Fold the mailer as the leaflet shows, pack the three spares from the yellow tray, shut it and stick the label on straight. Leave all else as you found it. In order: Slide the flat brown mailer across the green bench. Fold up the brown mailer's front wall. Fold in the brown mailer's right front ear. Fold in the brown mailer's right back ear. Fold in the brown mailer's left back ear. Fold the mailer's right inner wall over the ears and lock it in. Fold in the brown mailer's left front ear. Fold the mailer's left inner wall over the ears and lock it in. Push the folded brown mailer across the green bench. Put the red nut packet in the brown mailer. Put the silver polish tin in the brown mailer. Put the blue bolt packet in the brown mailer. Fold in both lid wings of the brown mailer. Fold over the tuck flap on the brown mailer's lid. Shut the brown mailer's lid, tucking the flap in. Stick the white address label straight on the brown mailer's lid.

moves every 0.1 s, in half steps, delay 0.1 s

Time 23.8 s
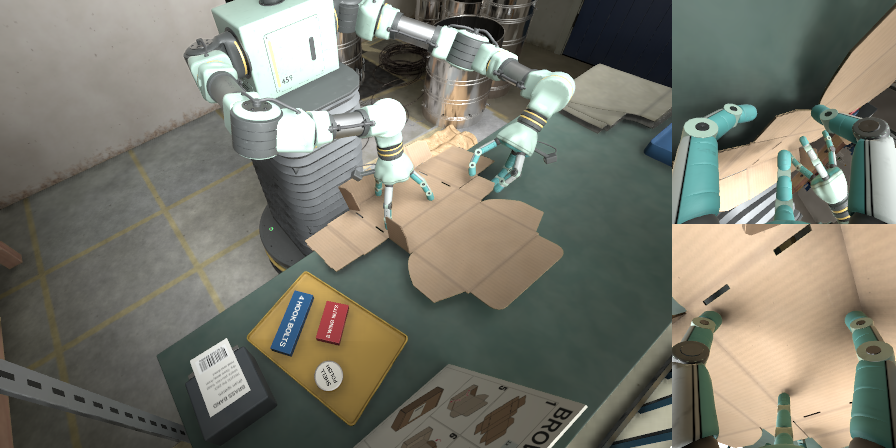C552 R525671400514597481541512591142t500418647i571540647m429541647e453594386 L582666410446574460522466408070t500543646i537478646m463479646e580623496

R500506496508500505500 L457498469
R501510494515500510500 L461496472498500504500
R503516492524500519500i500501500 L474490481495500506500
R503522490530500521500 L481482488495500508500
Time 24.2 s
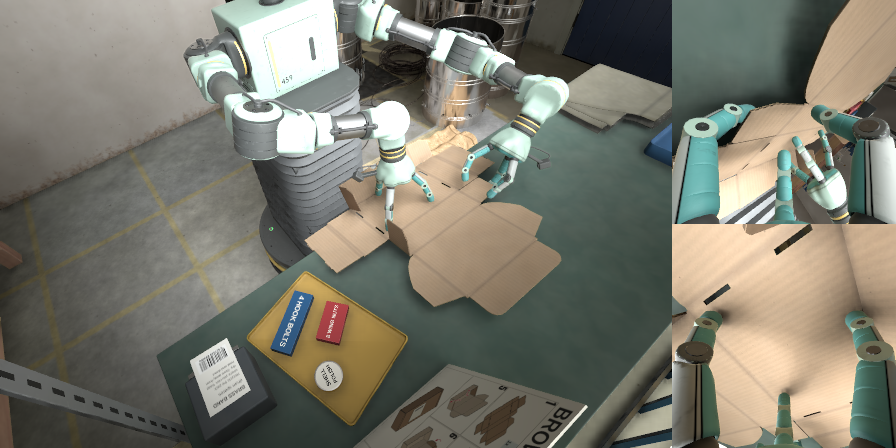C552 R525672399509599488540507591142t500418647i571541647m429541647e455595387 L576665405445573459522466409070t500543646i538478646m463479646e578624493

R503526492528500521500 L476464483495500506500
R500528496523500514500t500500499i500501499m500499500 L462448476i499501500
L446444462i497501500e487492470
L434454455
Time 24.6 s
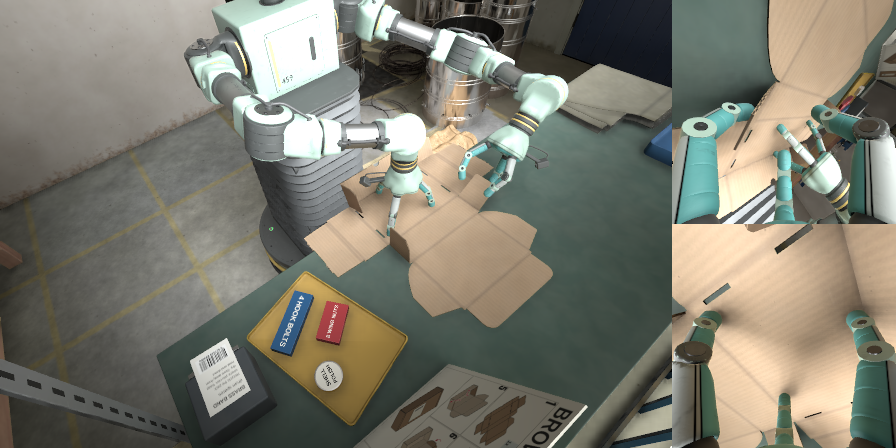C552 R526674399500600501540499592142t500417646i572541646m429541646e458598388 L571659402443571458523464409071t500543646i540478647m463479646e578623491

R496522500t500502500i499501500 L427480448i496501500
Rt500503501 L427502446i496501500
L437524453i496501500
Rt500503502i499500501 L448538460
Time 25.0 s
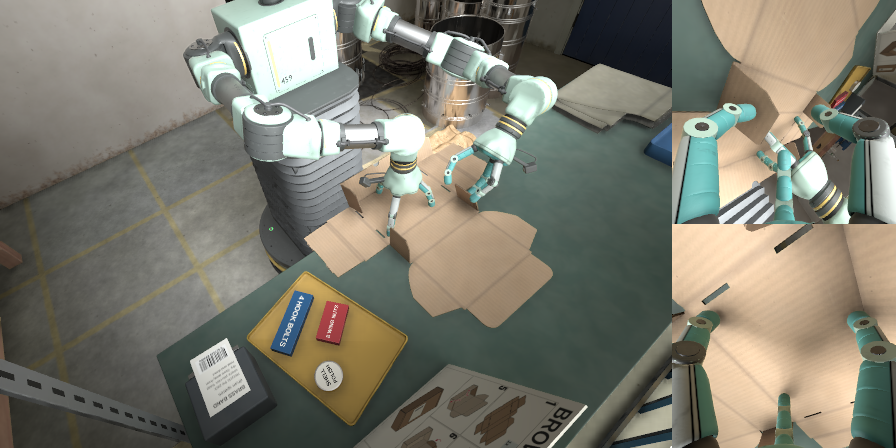C552 R526674399500600500540499592142t500416645i572542646m429541646e458598388 L560658393443571458523465409070t500543646i537478647m463479646e574625485

Rt500504502i498500501 L461546472i497501500
Ri498499501m500499501 L472546479i498501500
Rt500504502 L483532488
Li501500500
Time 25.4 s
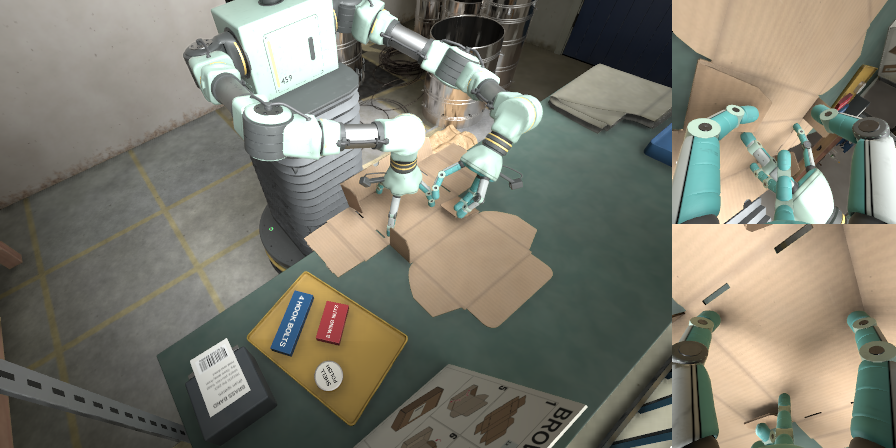C552 R526674399500600500540500592142t500417646i572542646m429542647e458598388 L555665389443571458523465409068t500543646i535479647m463479646e571629482

Rt500505502i498499501
Rt500505502i497499501
Rm500498500 Li503499500
hold
Rt500505503i497498502 L502496502t500498500i499501500m502501500
Rt500506503 L511486507t500494499i493505499m508504499
Rm500498501 L519478514t500486497i483510495m517510495
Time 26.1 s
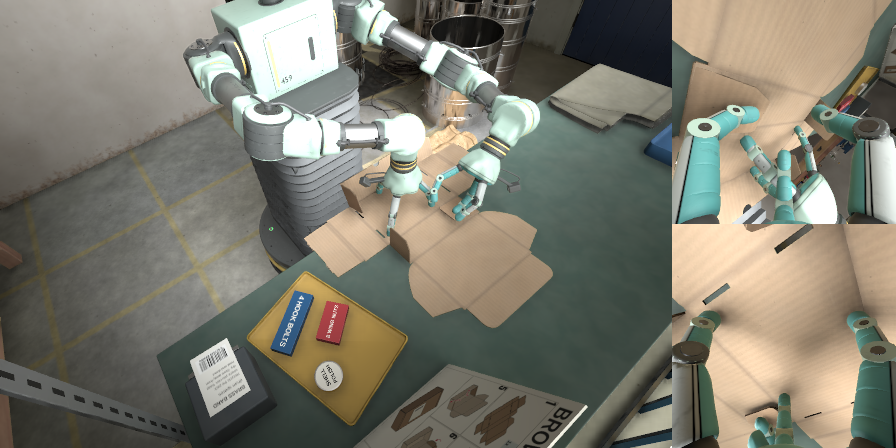C552 R526674399500600500540500592142t500417646i572542646m429541646e458598388 L555665389443571458523465409066t500542646i534480646m463479646e571629482

L524472517t500477493i473516489m528516489
Rt500506502i496498502 L524474519502500498500t500481495i478513491m523513491
Rm499497501 L524476519505500494500t500506503i511494505m491495504
L524482519507500493500t500511505i517490508m485491508
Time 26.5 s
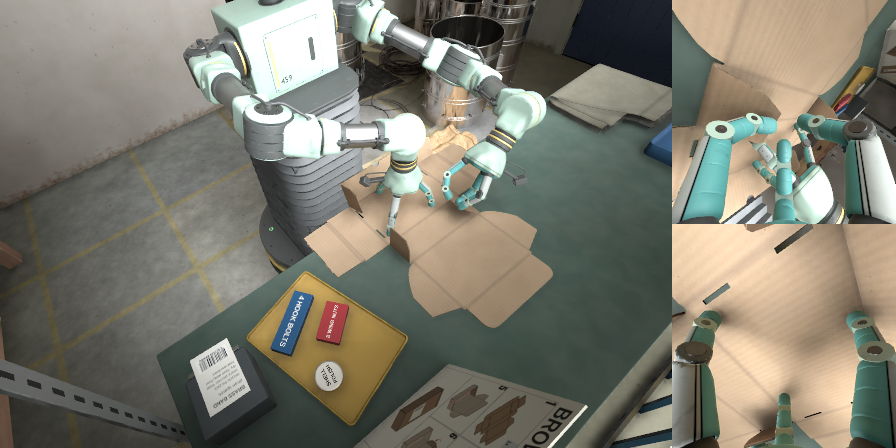C552 R526674399500600500540500592142t500417647i572542647m429542647e458598388 L559661392444571458523465409014t500521641i510495637m489493638e573626484

Rt500507502 L526488519507500489500t500511505
L526492519509500487500t500500501i506496502m496498502
Ri496497501 L524494517512500485500i501499501
L520498516512500483500t500499500
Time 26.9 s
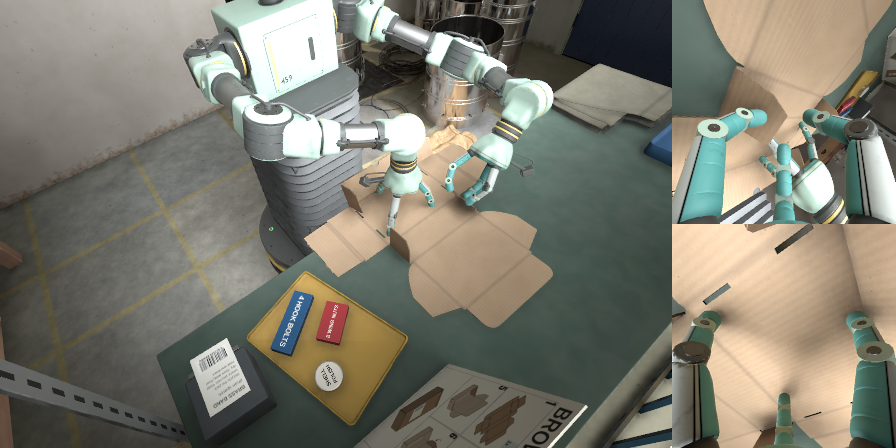C552 R526674399500600500540500592142t500417646i571542647m429542647e458598388 L563659395448577461521468408047t500532647i527484646m473484646e575622485

L517500514514500483500t500493498i491506497m509505497
Rm500497500 L515502512514500481500t500485495i481511492m518511492
Rt500508503i496497502 L511504509514500479500t500476490i471517484m528516484
L509506507516500478500t500499502i500500503m499500503
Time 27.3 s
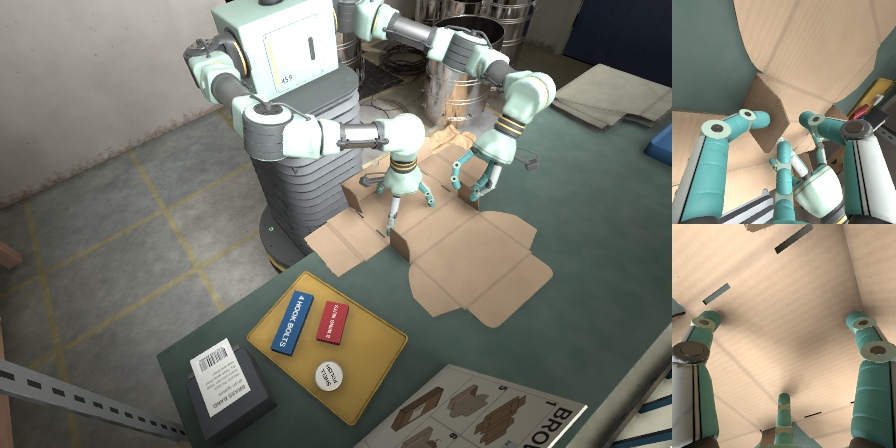C552 R526674399500600500540500592142t500417646i571541646m429541647e458598388 L566660398456584467518473406023t500521643i516491642m484491642e576618485

L507506507516500478500t500507503i505497504m495496504
L505508507518500478500t500507503i504497503m495495504
R496524500t500509503m500496501 L503506506516500478500t500498500i497501500m503500500
R496526502 L502504504516500478500t500494499i494503498m506503498
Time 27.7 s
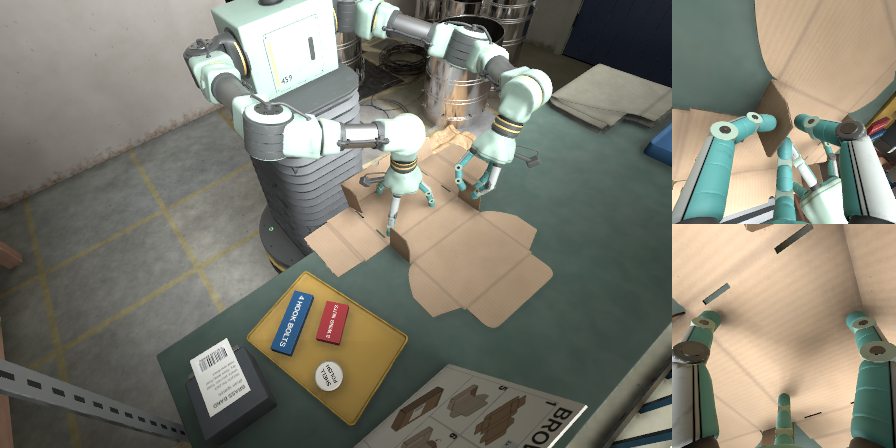C552 R526674399500600500540500592142t500417646i571541646m429542646e458598388 L568661399467591476515480403025t500523645i517490644m483491644e575614482

L499504506516500480500t500499502i500500503m500500503
R496528502i496496503 L500504504516500480500t500499502i500500503m499499503
R496530502t500510503 L499504506516500480500t500499502m499499503
R496532502i495496503 L500504504514500479500t500496501i497502501m503502501
